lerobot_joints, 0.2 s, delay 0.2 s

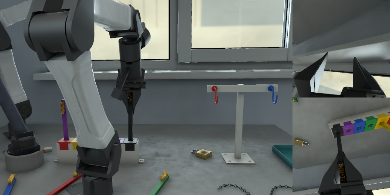R joints 29 -25 118 62 81 -15, 246 -180 152, 28 34 -90, -72 70 3, 11. L joints 0 -12 76 84 89 6, 310 292 292, 52 -2 -85, -8 99 -7, 75. Camera -196 -756 308, 65 74 -16, 75 -66 -1
{"right_j1.pos": 28.8, "right_j2.pos": -24.6, "right_j3.pos": 117.8, "right_j4.pos": 62.2, "right_j5.pos": 80.9, "right_j6.pos": -14.7, "right_grip.pos": 14, "left_j1.pos": 0.0, "left_j2.pos": -11.8, "left_j3.pos": 76.2, "left_j4.pos": 84.5, "left_j5.pos": 88.8, "left_j6.pos": 6.0, "left_grip.pos": 100}

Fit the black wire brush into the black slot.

{"right_j1.pos": 29.5, "right_j2.pos": -29.2, "right_j3.pos": 127.3, "right_j4.pos": 54.7, "right_j5.pos": 81.8, "right_j6.pos": -14.1, "right_grip.pos": 1, "left_j1.pos": 0.0, "left_j2.pos": -11.8, "left_j3.pos": 76.2, "left_j4.pos": 84.5, "left_j5.pos": 88.8, "left_j6.pos": 6.0, "left_grip.pos": 100}
